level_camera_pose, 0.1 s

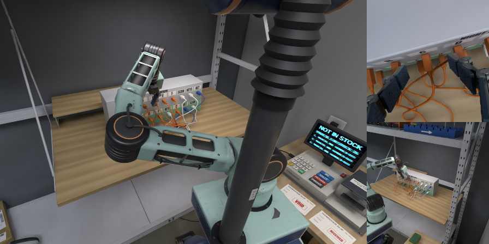R -155 443 792, -22 91 36, 85 0 52, 81. Camera 583, 2 56 83, 100 -4 0
R461611448478591536585500552081

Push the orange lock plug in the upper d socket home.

R461610448478591536585500552114
